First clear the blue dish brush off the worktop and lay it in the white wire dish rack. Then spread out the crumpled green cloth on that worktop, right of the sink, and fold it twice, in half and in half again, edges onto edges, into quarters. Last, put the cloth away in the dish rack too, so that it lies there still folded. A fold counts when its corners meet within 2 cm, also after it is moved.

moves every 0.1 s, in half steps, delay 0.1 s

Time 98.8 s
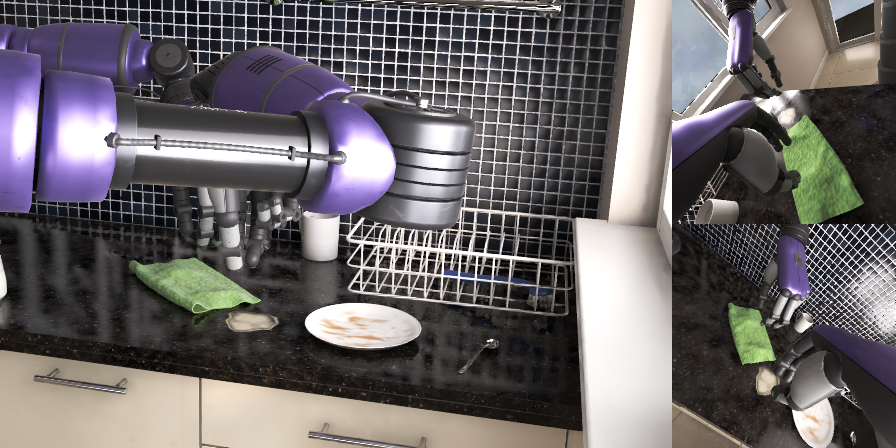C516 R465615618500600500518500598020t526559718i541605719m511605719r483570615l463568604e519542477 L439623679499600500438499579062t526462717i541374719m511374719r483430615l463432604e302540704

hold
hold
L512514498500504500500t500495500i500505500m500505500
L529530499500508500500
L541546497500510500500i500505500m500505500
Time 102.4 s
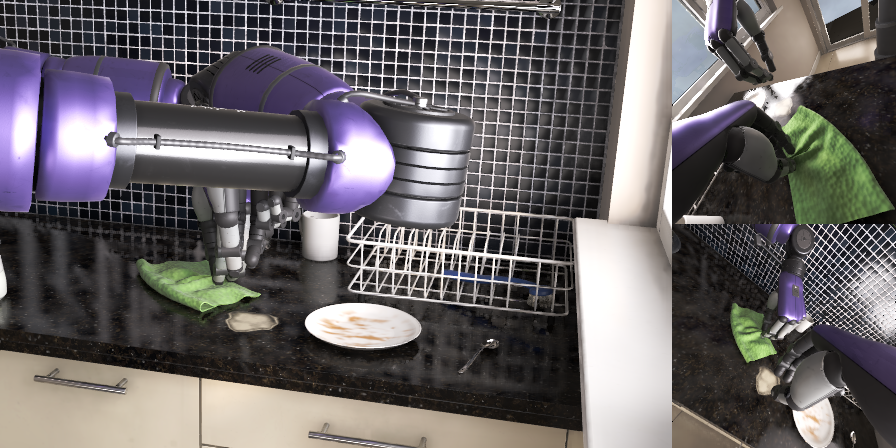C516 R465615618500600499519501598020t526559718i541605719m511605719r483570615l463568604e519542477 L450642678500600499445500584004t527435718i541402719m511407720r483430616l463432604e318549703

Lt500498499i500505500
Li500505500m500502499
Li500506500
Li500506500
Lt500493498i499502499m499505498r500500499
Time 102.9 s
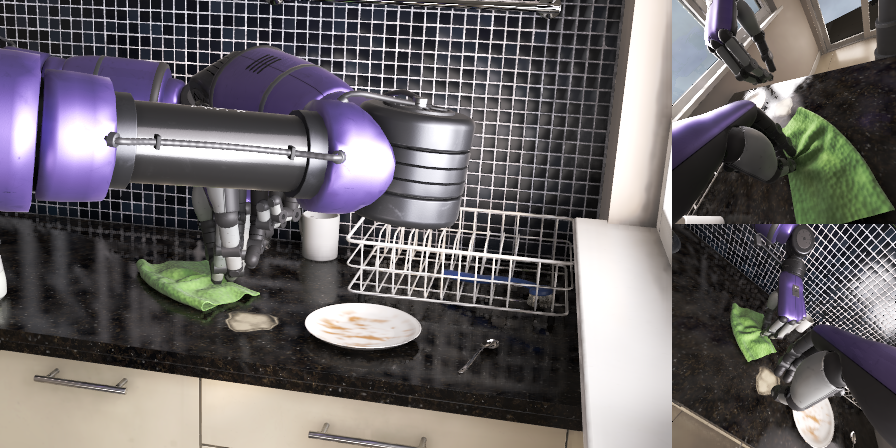C516 R465615618500600500519501598020t526559718i541605719m511605719r483570615l463568604e519542477 L451642678500600499445500584000t527436718i542409720m512409720r483430616l463432604e318549703

Lt501484495i498505497m499509496r500499495l501499496
Lt502475492i497508495m499513494r500500495
Lt502474492i498510496r500500495l501499495
Lr500500495l501499496
Lt502476492m498513494r500499495l501499496
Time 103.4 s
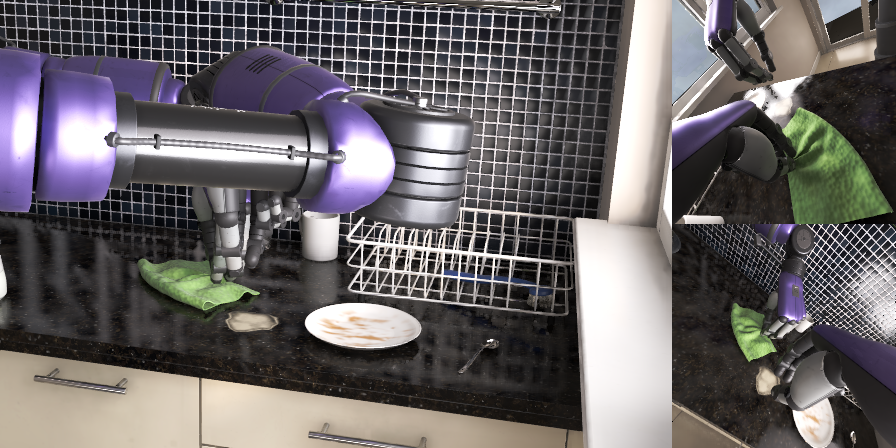C516 R465615618500600499519501598020t526559718i541605719m511605719r483570615l463568604e519542477 L450642678500600500445500584000t527433718i541410719m512410720r483430610l463430599e318549703

Lr500499495l501499496
Lt502476492r499499495l500499496
Lr499499495l500499496
Lr499499495l500499496
Ll500499496
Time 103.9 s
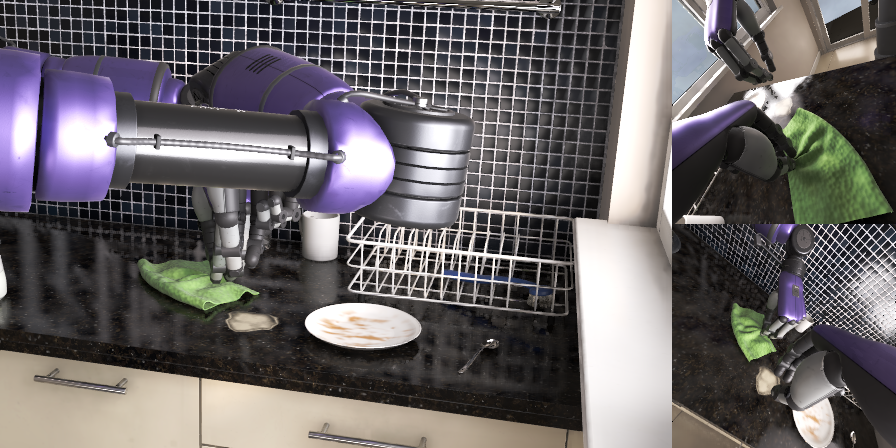C516 R465615618500600499519501598020t526559718i541605719m511605719r483570615l463568604e519542477 L450642678500600500445500584000t527433718i542411719m512410720r483429602l463428593e318549703

Lr500498497l500499497
hold
Lr499497498
hold
Lr499498499
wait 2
L494484497
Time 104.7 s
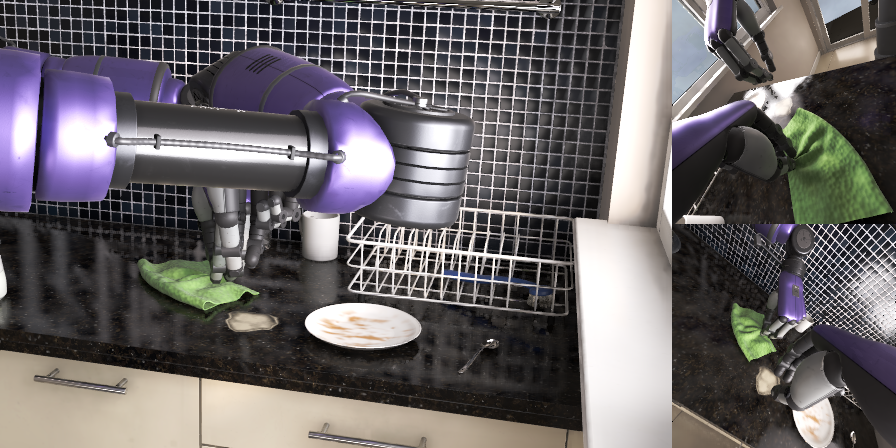C516 R465615618500600499519501598020t526559718i541605719m511605719r483570615l463568604e519542477 L450642678500600500445500584000t527433718i542411719m512410720r482425598l461427589e318549703

L489464492
L486448491i497510496
L484444486e510484502
L477446483e508480503
L473446478
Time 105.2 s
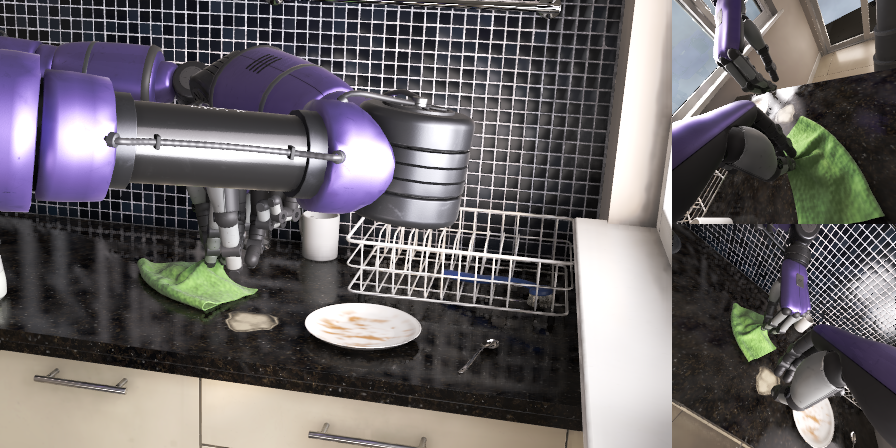C516 R465616618500600499518501598020t526559718i541605719m511605719r483570615l463568604e519542477 L447630676500600500445500583000t527433718i541411719m512410720r482425598l461427589e312544704

L466446473
L461448469
L465458471
L474470480
L485482490
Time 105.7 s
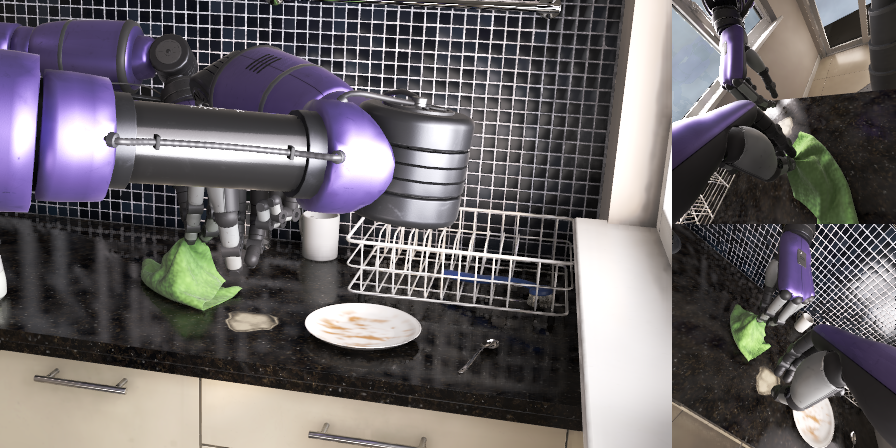C516 R465615618500600499518501598020t526559718i541605719m511605719r483570615l463568604e519542477 L438619669501600501445500583000t527433718i541411719m512410720r482425598l461427589e303539704

hold
hold
hold
hold
hold
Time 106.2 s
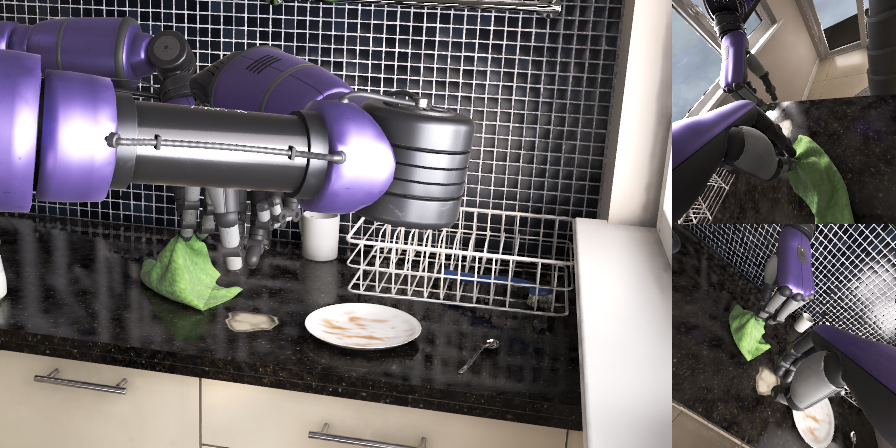C516 R465615618500600499519501598020t526559718i541605719m511605719r483570615l463568604e519542477 L438618668500600500445500584000t527433718i541411719m512410720r482425598l461427589e303540704

hold
L481494485500502500500
L465490471
L448486457502504499500e484496499
L443484451e477496499
L440492450500506500500e477496499
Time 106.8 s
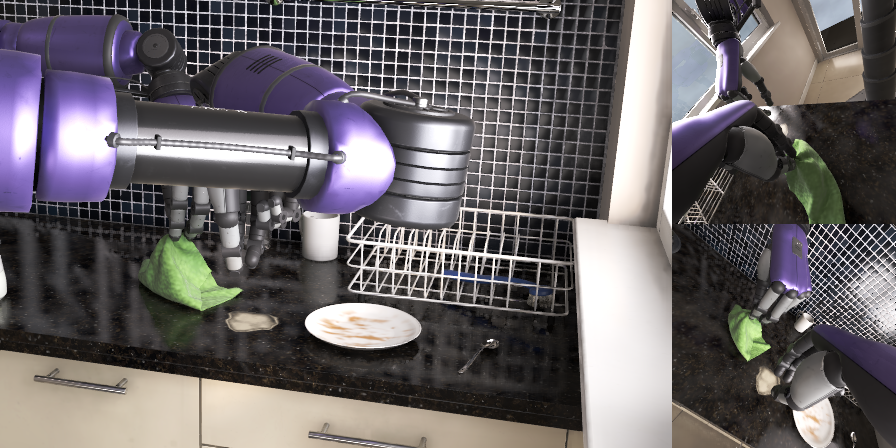C516 R465615618500600499518501598020t526559718i541605719m511605719r483570615l463568604e519542477 L430616662500600501447499585000t527433718i541411719m512410720r482425598l461427589e295538704

L438504451496508502500
L440516450496510502500
L441526452496510502500
L445536454496508502500
L451544458496508502500
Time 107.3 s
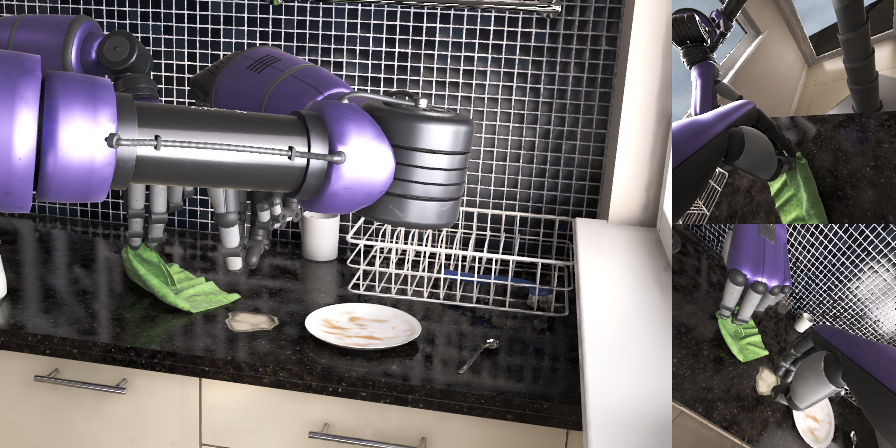C516 R465615618500600499518501598020t526559718i541605719m511605719r483570615l463568604e519542477 L415620649501600501453499588000t527433718i541411719m512410720r482425598l461427589e283538702

L456554464497508504500
L461556469496508502500
L471546475496506502500
L477532483498504501500
L488514490
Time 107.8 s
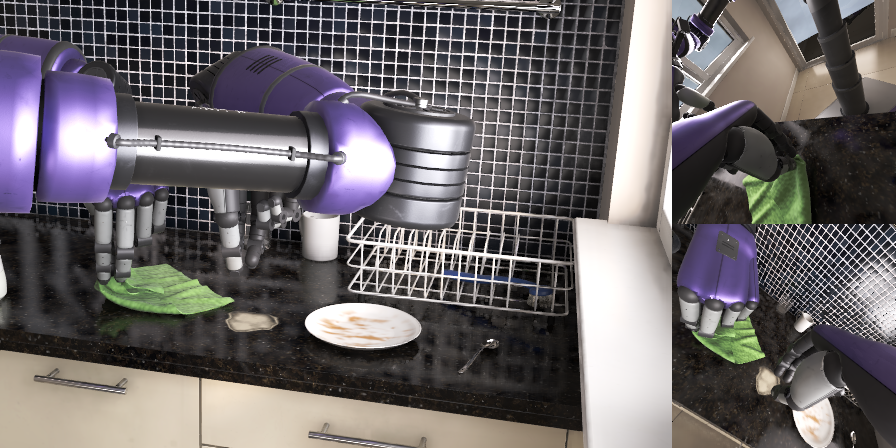C516 R465615618500600499518501598020t526559718i541605719m511605719r483570615l463568604e519542477 L405633640500600500459500591000t527432718i541411719m512410720r482425598l461427589e280541701

hold
hold
hold
hold
Lt501480493i498507497m499509495r500500501l500500501
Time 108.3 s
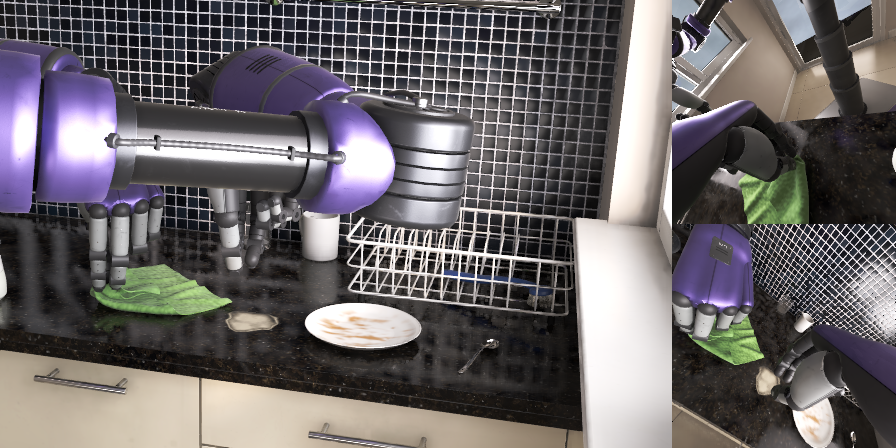C516 R465615618500600499519501598020t526559718i541605719m511605719r483570615l463568604e519542477 L404634640500600500459500591000t527432718i541411719m512410720r482425598l461427589e279541701

Lt500496497i500492500m499495498r500504504l502503504
Lt499515499i500481500m500480499r500503511l501502508
Lt499523501i500475501m499481500r500502509l501503508
Lt499524502i500479501m500480500r500501506l501501506
Lt500511500i500489500m500488500r500500504l500500503
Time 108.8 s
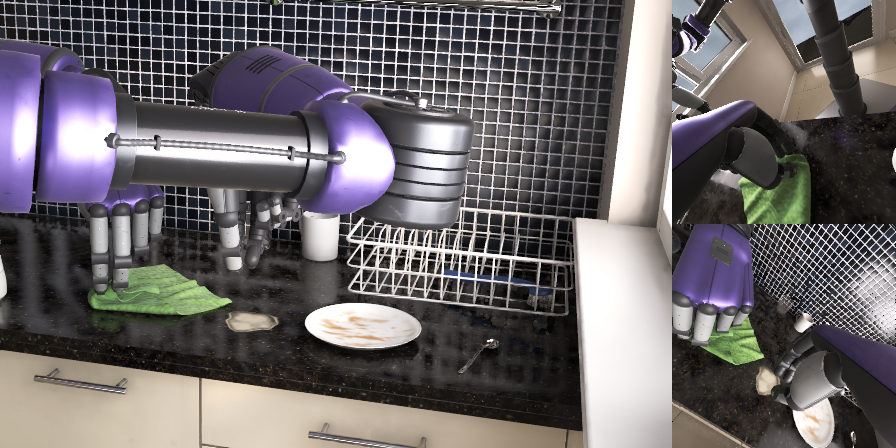C516 R465616618500600499519501598020t526559718i541605719m511605719r483570615l463568604e519542477 L404634640500600500459500591038t526452718i541386720m511390719r482429609l462431598e279541701

Lt500502500r500500504l501500503
Lr500500504l501500503
Lr500500504l501500503
Ll501500503
Lr500501502l501501502
